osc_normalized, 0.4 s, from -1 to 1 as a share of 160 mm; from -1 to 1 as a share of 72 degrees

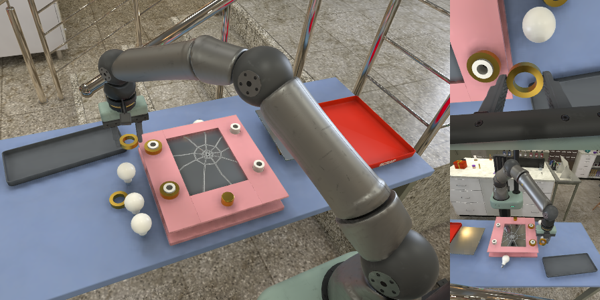R 623 325 967, 0 -1 -100, 3 100 -1, 47. Base. Camera -72 414 1626, 62 -34 -71, -41 -91 8

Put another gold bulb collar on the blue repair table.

[0.013, 0.141, -0.336, 0.004, 0.003, 0.000, 0.32, 0.000, 0.000, 0.000]
